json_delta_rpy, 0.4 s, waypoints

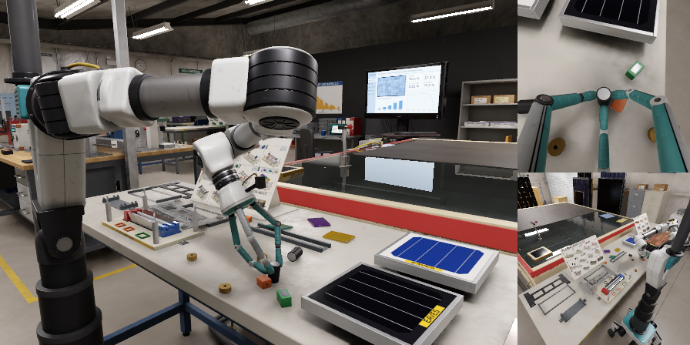R 357 -354 32, 17 -52 -83, -96 9 -25, 23, tips 0 -19 199, 17 10 200, -13 7 198. Base. Camera -93 -925 374, 59 79 -18, 80 -60 -2

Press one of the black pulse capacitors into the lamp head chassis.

{"arm": {"position": {"x": -0.3, "y": 1.8, "z": -0.7}, "rotation": {"roll": 0.0, "pitch": 0.1, "yaw": 0.1}, "grip": 0.15, "thumb": {"thumb_x": 0.0, "thumb_y": -1.6, "thumb_z": 0.0}, "index": {"index_x": 1.1, "index_y": 0.1, "index_z": 0.0}, "middle": {"middle_x": -1.5, "middle_y": 1.0, "middle_z": 0.0}}, "base": {"forward": 0.0, "left": -0.1, "turn_left": 0.0}}
